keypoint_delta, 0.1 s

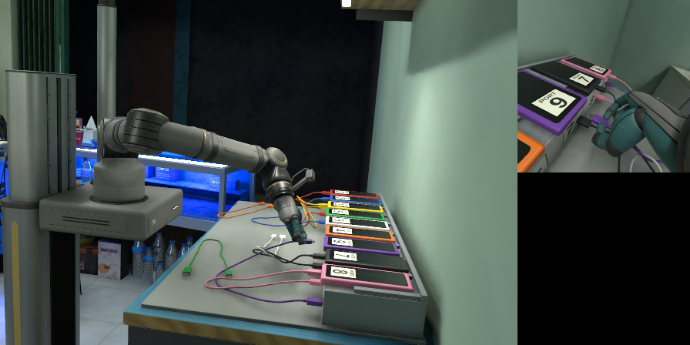R 122 326 1010, 48 87 -11, -19 -2 -98, 0, tips 15 32 90, 15 54 91, 6 37 53. Base. Camera 1250, 1 17 99, 100 -6 0

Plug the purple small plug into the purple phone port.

R517498497491505515491506506t500506497i501494498m500500500
